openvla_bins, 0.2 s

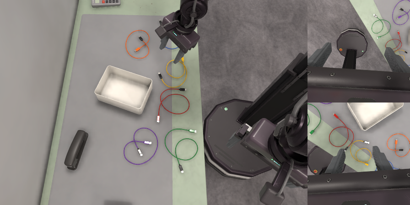R 53 -162 790, -23 42 88, -67 -72 18, 56. L 208 119 491, 0 39 92, -76 -59 25, 110. Camera 945, 0 -39 -92

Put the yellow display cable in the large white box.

147 130 165 127 133 136 130 128 128 128 128 128 128 255
